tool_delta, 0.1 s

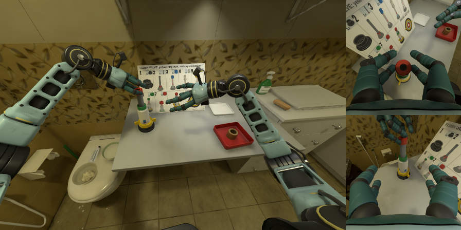R 14 262 405, -86 41 31, 34 0 94, 104, tips 18 -61 131, 19 60 131, -19 60 131, -19 -60 131. L -150 247 468, 61 65 46, 60 0 -80, 26, tips 18 21 131, 19 -21 131, -19 -23 131, -19 23 132. Base. Head -11 41. Camera 1323, 0 66 75, 100 0 0

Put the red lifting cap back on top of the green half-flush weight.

R500500500500500500499t500499500i500500500m500499501 L489501509500500500501t500500500i500500500m500522492r500478492 B500500500
